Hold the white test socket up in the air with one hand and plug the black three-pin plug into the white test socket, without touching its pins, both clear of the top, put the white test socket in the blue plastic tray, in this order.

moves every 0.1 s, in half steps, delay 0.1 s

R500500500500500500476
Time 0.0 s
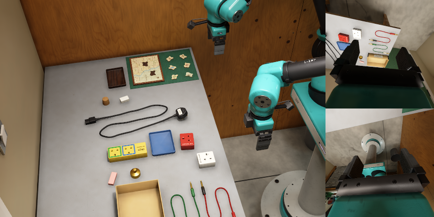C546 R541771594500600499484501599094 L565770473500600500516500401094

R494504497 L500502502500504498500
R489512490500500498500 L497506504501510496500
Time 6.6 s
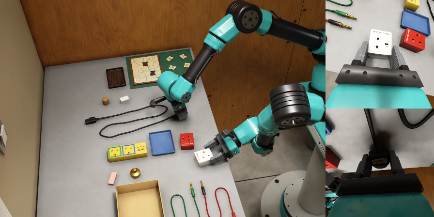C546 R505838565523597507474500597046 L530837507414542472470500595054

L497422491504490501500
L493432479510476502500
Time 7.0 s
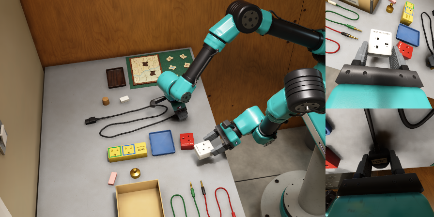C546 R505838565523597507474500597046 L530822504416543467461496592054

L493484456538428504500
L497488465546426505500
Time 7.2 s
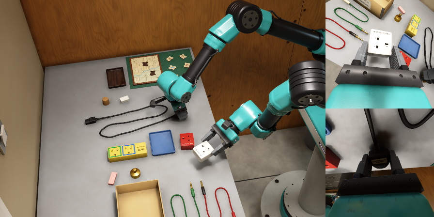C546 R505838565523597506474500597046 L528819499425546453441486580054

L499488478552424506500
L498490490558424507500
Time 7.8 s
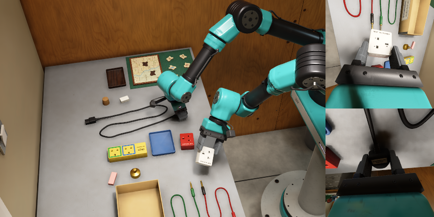C546 R505838565523597507474499597046 L527816495467577446411456491054

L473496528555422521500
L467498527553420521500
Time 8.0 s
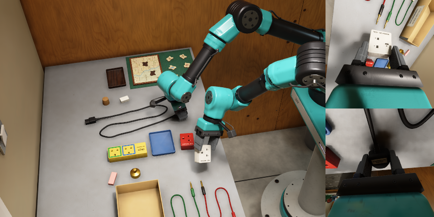C546 R505838565523597507474499597046 L525815497474585454418455464054

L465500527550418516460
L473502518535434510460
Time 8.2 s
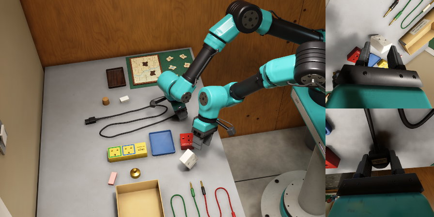C546 R505838565523597506474500597046 L521815501480593468443463427044

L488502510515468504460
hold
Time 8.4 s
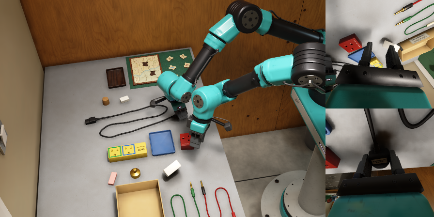C546 R505838565523597506474500597046 L518815503484596477466473410032

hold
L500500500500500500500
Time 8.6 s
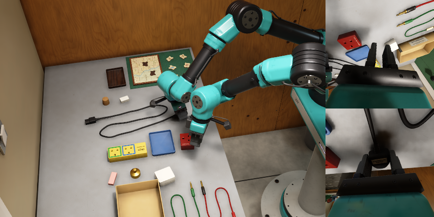C546 R505838565523597506474500597046 L517815503484596478470474408014

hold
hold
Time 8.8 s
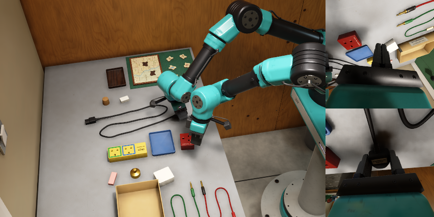C546 R505838565523597506474500597046 L517815503484596478469474408001

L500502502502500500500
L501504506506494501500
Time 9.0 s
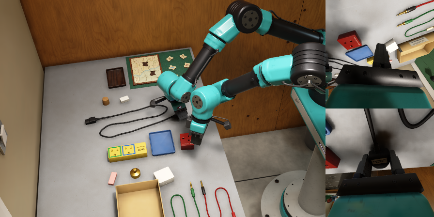C546 R505838565523597507474500597046 L517815503484596478470474408000

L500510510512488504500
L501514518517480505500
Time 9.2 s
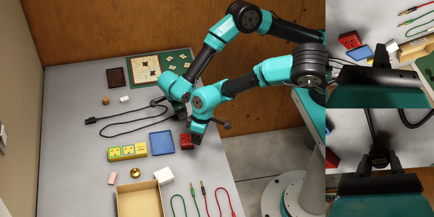C546 R505838565523597507474499597046 L517815504484597480472476407000

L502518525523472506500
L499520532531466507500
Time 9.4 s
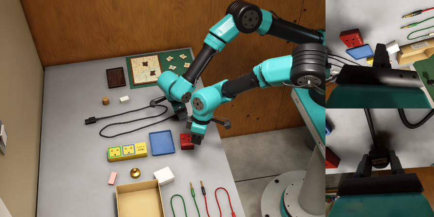C546 R505838565523597507474499597046 L518817506484597485479481404000

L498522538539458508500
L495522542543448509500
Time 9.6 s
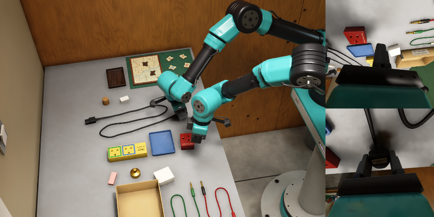C546 R505838565523597507474500597046 L518819509483598493491492401000

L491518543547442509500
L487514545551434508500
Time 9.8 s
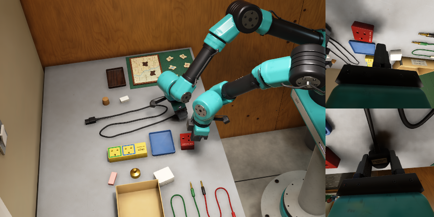C546 R505838565523597507474500597046 L517821514480598506511508401000

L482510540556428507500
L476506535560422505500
